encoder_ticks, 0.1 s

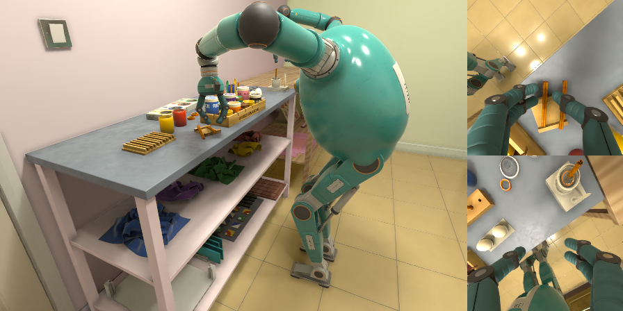R joints 137 108 -88 120 -65 102 -14, 373 -360 1043, -1 -1 -100, -55 -84 1, 61, tips 0 -40 145, 12 38 147, -12 38 147. L joints 140 111 -118 126 -81 87 85, 358 406 903, -9 9 -99, 69 73 0, 21, tips 0 20 145, 12 -18 146, -12 -18 147. Torso joints 398. Base. Camera -127 1150 1167, 44 -80 -41, -88 -47 -3
3601,3274,1052,3416,1313,3210,1887,61,0,-40,145,12,38,147,-12,38,147,3638,3308,700,3477,1124,3032,3015,21,0,20,145,12,-18,146,-12,-18,147,398,0,0,2048

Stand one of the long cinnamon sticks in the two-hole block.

3602,3274,1052,3415,1313,3210,1887,61,0,-40,145,12,39,147,-12,38,147,3629,3303,696,3477,1118,3019,3017,21,0,20,145,12,-19,146,-12,-18,147,398,0,0,2048
